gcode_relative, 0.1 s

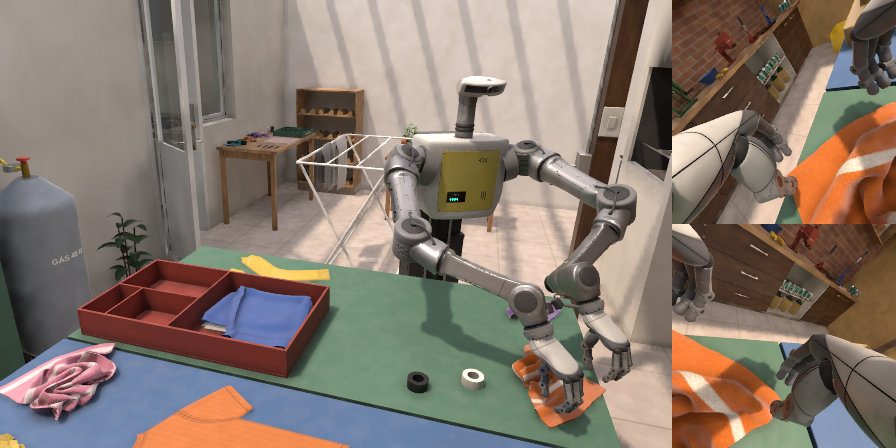R 833 -115 864, -2 -1 -100, 94 33 -2, 31, tips 15 27 134, 25 74 135, 6 74 135, -11 75 131. L 768 56 864, -2 0 -100, -94 -35 2, 30, tips 15 -27 134, 25 -73 135, 6 -74 135, -11 -75 131. Base. Camera 1571 -818 1595, -91 22 -34, 23 97 2

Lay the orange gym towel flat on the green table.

T1 G91 G1 X1.1 Y0.4 Z-6.2 A-0.1 B-0.2 C-0.4 S30.7
T2 G91 G1 X0.5 Y0.1 Z-6.2 A0.0 B-0.2 C0.5 S29.4
